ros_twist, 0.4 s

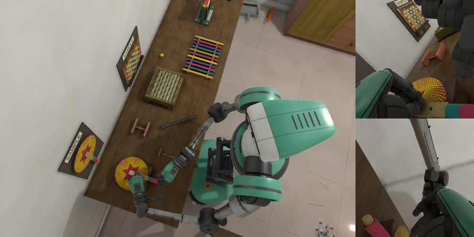R 452 200 127, 62 20 -76, 12 93 34, 27, tips 16 17 124, 15 76 125, 7 43 71, -10 41 62, -22 40 56. L 574 200 68, 19 -38 -91, -40 81 -43, 0, tips 17 -51 122, 25 -54 126, 6 -48 122, -10 -43 56, -22 -42 51. Base. Camera 406 316 1413, 0 -35 -94, -99 -15 5

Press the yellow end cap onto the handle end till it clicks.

right_twist: {linear: {x: -0.003, y: -0.002, z: 0.027}, angular: {x: 0.00, y: 0.00, z: 0.00}}
right_gripper: {position: 0.028}
right_thumb: {thumb_x: 0.000, thumb_y: 0.000, thumb_z: 0.000}
right_index: {index_x: 0.000, index_y: 0.000, index_z: 0.000}
right_middle: {middle_x: -0.001, middle_y: 0.001, middle_z: 0.003}
right_ring: {ring_x: 0.000, ring_y: 0.000, ring_z: 0.008}
right_little: {little_x: 0.001, little_y: 0.000, little_z: 0.007}
left_twist: {linear: {x: 0.000, y: 0.000, z: 0.000}, angular: {x: 0.00, y: 0.00, z: 0.00}}
left_gripper: {position: 0.000}
left_thumb: {thumb_x: 0.000, thumb_y: 0.000, thumb_z: 0.000}
left_index: {index_x: 0.000, index_y: 0.000, index_z: 0.000}
left_middle: {middle_x: 0.000, middle_y: 0.000, middle_z: 0.000}
left_ring: {ring_x: 0.000, ring_y: 0.000, ring_z: 0.000}
left_little: {little_x: 0.000, little_y: 0.000, little_z: 0.000}
cmd_vel: {linear: {x: 0.000, y: 0.000}, angular: {z: 0.000}}
